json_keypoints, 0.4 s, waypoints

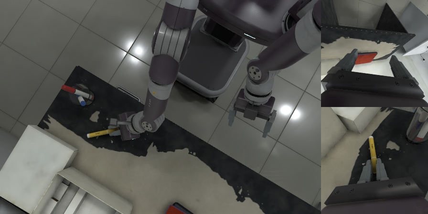R 651 -175 35, 49 -51 -70, -74 -68 -2, 16. L 408 206 225, 51 39 -77, -16 92 35, 94. Camera 559 -17 1004, -8 -5 -100, -52 86 0
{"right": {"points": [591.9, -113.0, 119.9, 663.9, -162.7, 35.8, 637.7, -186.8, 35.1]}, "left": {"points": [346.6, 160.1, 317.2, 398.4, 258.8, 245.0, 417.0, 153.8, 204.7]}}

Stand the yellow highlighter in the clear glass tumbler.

{"right": {"points": [564.1, -152.0, 216.4, 644.0, -196.7, 138.2, 628.4, -206.7, 130.5]}, "left": {"points": [346.3, 160.1, 317.3, 398.1, 258.9, 245.1, 416.6, 153.9, 204.8]}}
